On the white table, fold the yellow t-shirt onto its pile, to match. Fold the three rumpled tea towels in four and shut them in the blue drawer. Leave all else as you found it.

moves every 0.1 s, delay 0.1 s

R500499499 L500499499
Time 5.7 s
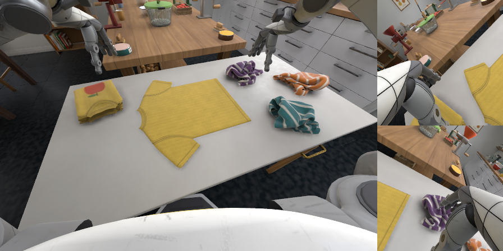C553 R568564378500600500491500600104t509490633i525612635m507613635r489613631e634544301 L430554357500600500509500400103t509510633i525388635m507387635r489387631e361539291

hold
L499500499
Re500499501 Le500499500
R499500499e500496500 Le499498500
Re501495500 Le500496500
Re501495500 Le499496499
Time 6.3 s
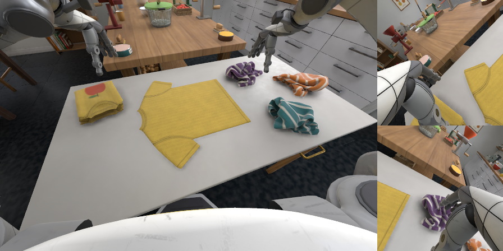C553 R568566378500600500491500600104t509490633i525612635m507613635r489613631e634545301 L430555357500600500509500400103t509510633i525388635m507387635r489387631e360540290

Re501494499 Le498496499
Re501493499 Le498496499
Re501492499 Le498495499
Re501491499 L500500499e498493499
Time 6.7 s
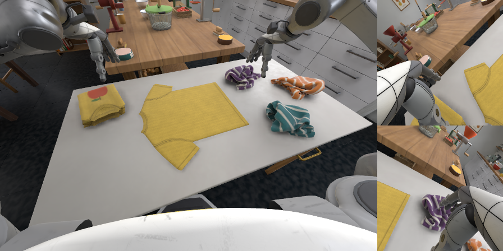C553 R568572378500600500492500600104t509490633i525612635m507613635r489613631e635547300 L430562357500600500509500400103t509510633i525388635m507387635r489387631e359543289

Re501489498 Le498493499
Re501489498 Le498492498
Re501490498 Le498493498
Re501492499 Le499494499
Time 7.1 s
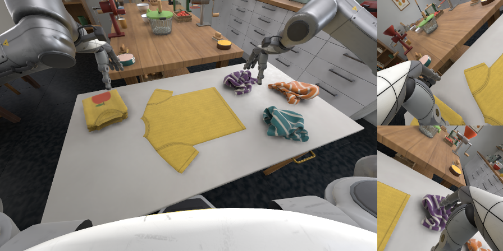C553 R568580378500600500491500600104t509490633i525612635m507613635r489613631e635550299 L430569357500600500509500400103t509510633i525388635m507387635r489387631e358548289

Re500491499 Le499494499
Re501489499 Le499493498
Re500490499 Le499493498
Re500490499 Le499493498
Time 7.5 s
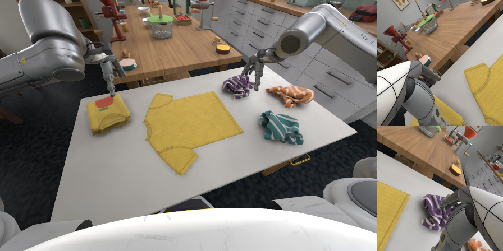C553 R568589378500600500491500600104t509490633i525612635m507613635r489613631e636553298 L430578357500600500509500400103t509510633i525388635m507387635r489387631e358552287

Re500489499 Le499492498
Re500490499 Le500493498
Re500490499 Le500493498
Re499488499 Le500492498
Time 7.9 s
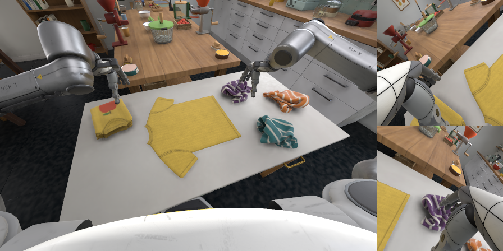C553 R568597378500600500492500600104t509490633i525612635m507613635r489613631e637557297 L430586357500600500509500400103t509510633i525388635m507387635r489387631e357558286

Re499489499 Le500492497
Re499489500 L500499498e500492497
Re499491500 Le501493498
R500498499e499493500 L500499499e501495499
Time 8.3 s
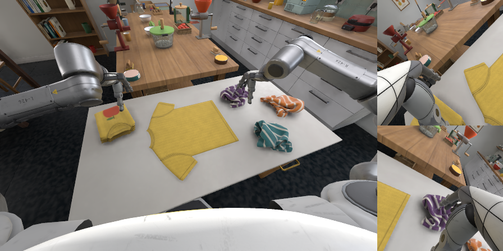C553 R568608378500600500491500600104t509490633i525612635m507613635r489613631e637562296 L430597356500600500509500400103t509510633i525388635m507387635r489387631e357564285

Re499494500 Le501496499
hold
Re499496501 Le501497499
hold
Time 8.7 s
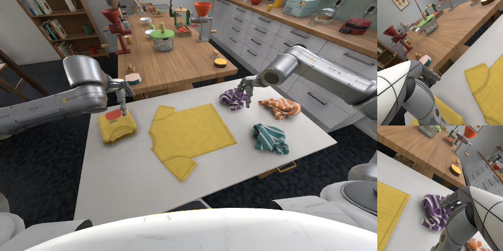C553 R568613378500600500491500600104t509490633i525612635m507613635r489613631e637564295 L430602356500600500509500400103t509510633i525388635m507387635r489387631e357567284

L500497499
R500499498
hold
hold
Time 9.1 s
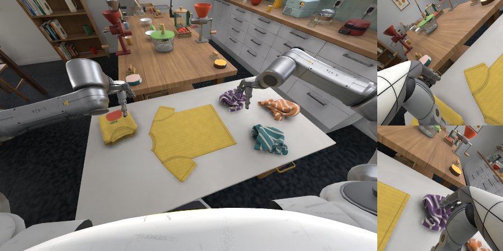C553 R568614378500600500491500600104t509490633i525612635m507613635r489613631e637565295 L430603356500600500509500400103t509510633i525388635m507387635r489387631e357568284

L499499499
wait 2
B498498501
B494491505
B488481511
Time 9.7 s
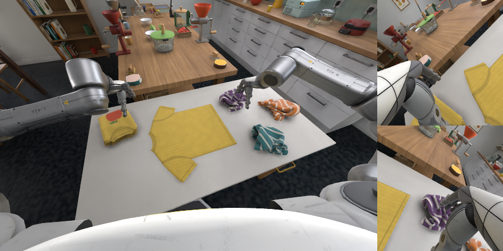C553 R568614378500600500491500600104t509490633i525612635m507613635r489613631e637565295 L430603356500600500509500400103t509510633i525388635m507387635r489387631e358568283

B481471517
B475463521
B471456525
B468450529
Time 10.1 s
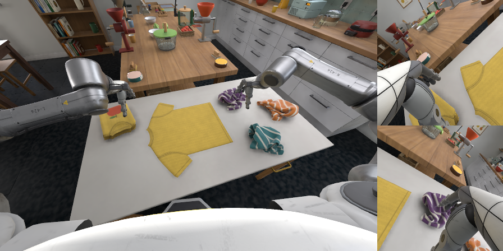C553 R569614378500600500492500600104t509490633i525612635m507613635r489613631e639565295 L430603356500600500509500400103t509510633i525388635m507387635r489387631e360568280

B465446531
B464444532
B465445532
B466447531
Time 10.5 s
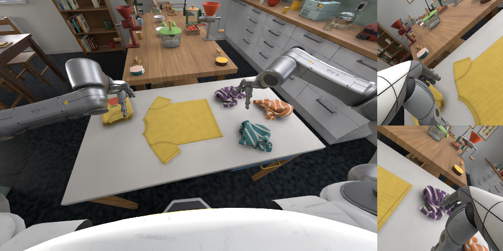C553 R568614378500600500492500600104t509490633i525612635m507613635r489613631e639565295 L430603356500600500509500400103t509510633i525388635m507387635r489387631e359568281

B468450528
B471456525
B476464521
B482473516
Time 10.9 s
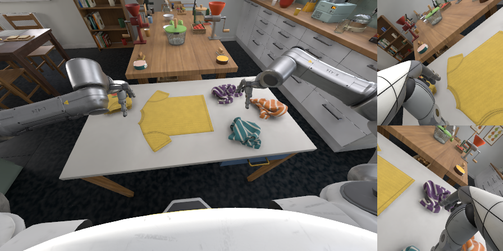C553 R568614378500600500491500600104t509490633i525612635m507613635r489613631e636565296 L430603357500600500509500400103t509510633i525388635m507387635r489387631e357568284

B488482510
B494492505
hold
hold
